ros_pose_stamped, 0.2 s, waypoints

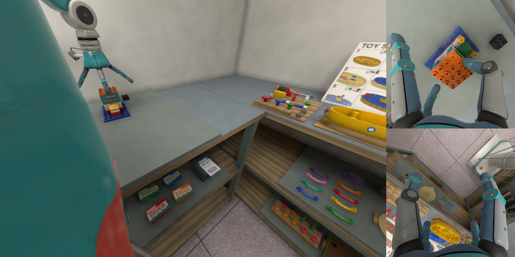R 455 -361 300, 0 0 -100, 1 100 0, 126, tips 0 -73 123, 72 0 123, 0 72 123, -72 0 123. L 180 679 120, 1 5 -100, 10 99 5, 66, tips 0 40 123, 93 0 111, 0 -39 123, -96 0 109. Base. Head 52 34. Camera 131 69 274, 51 65 -57, 78 -62 0
right_pose: {position: {x: 0.4550, y: -0.3605, z: 0.2996}, orientation: {x: -0.004, y: -1.000, z: 0.001, w: 0.001}}
right_gripper: {position: 0.1261}
right_thumb: {thumb_x: 0.0000, thumb_y: -0.0726, thumb_z: 0.1232}
right_index: {index_x: 0.0724, index_y: 0.0000, index_z: 0.1233}
right_middle: {middle_x: 0.0000, middle_y: 0.0725, middle_z: 0.1232}
right_ring: {ring_x: -0.0725, ring_y: 0.0000, ring_z: 0.1232}
left_pose: {position: {x: 0.1800, y: 0.6790, z: 0.1202}, orientation: {x: 0.049, y: 0.998, z: 0.026, w: 0.002}}
left_gripper: {position: 0.0658}
left_thumb: {thumb_x: 0.0000, thumb_y: 0.0399, thumb_z: 0.1231}
left_index: {index_x: 0.0933, index_y: 0.0000, index_z: 0.1111}
left_middle: {middle_x: 0.0000, middle_y: -0.0392, middle_z: 0.1233}
left_ring: {ring_x: -0.0956, ring_y: 0.0000, ring_z: 0.1087}
base: {forward: 0.0000, left: 0.0000, turn_left: 0.000}
head: {pan: 0.901, tilt: 0.602}

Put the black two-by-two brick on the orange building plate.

right_pose: {position: {x: 0.4548, y: -0.3606, z: 0.2994}, orientation: {x: -0.005, y: -1.000, z: 0.002, w: 0.001}}
right_thumb: {thumb_x: 0.0000, thumb_y: -0.0725, thumb_z: 0.1232}
right_index: {index_x: 0.0723, index_y: 0.0000, index_z: 0.1233}
right_middle: {middle_x: 0.0000, middle_y: 0.0723, middle_z: 0.1233}
right_ring: {ring_x: -0.0723, ring_y: 0.0000, ring_z: 0.1233}
left_pose: {position: {x: 0.1811, y: 0.6798, z: 0.1320}, orientation: {x: 0.057, y: 0.998, z: 0.026, w: 0.002}}
left_gripper: {position: 0.0604}
left_thumb: {thumb_x: 0.0000, thumb_y: 0.0360, thumb_z: 0.1231}
left_index: {index_x: 0.0959, index_y: 0.0000, index_z: 0.1084}
left_middle: {middle_x: 0.0000, middle_y: -0.0352, middle_z: 0.1233}
left_ring: {ring_x: -0.0960, ring_y: 0.0000, ring_z: 0.1083}
base: {forward: 0.0000, left: 0.0000, turn_left: -0.001}
head: {pan: 0.899, tilt: 0.602}
